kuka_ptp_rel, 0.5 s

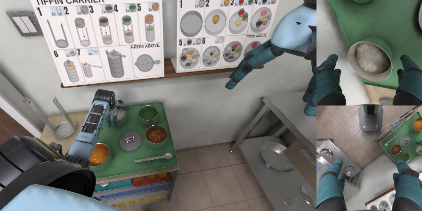R joints 137 17 -104 83 134 -97 -26, 411 -26 1306, 0 0 -100, 0 100 0, 112, tips 19 -66 131, 19 66 131, -19 66 131, -19 -66 131. L joints 3 21 24 89 12 -79 2, 450 526 848, 28 24 -93, -85 -38 -36, 112, tips 19 75 126, 19 -75 126, -19 -75 126, -19 75 126. Torso joints 787. Base. Head 31 47. Camera 122 44 1487, 58 36 -73, 52 -85 0

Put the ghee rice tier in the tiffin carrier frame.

R: PTP_REL {A1 0.04, A2 0.06, A3 0.02, A4 0.10, A5 0.02, A6 0.01, A7 0.04}
L: PTP_REL {A1 4.57, A2 1.42, A3 -1.33, A4 -8.14, A5 0.97, A6 -0.65, A7 -1.41}
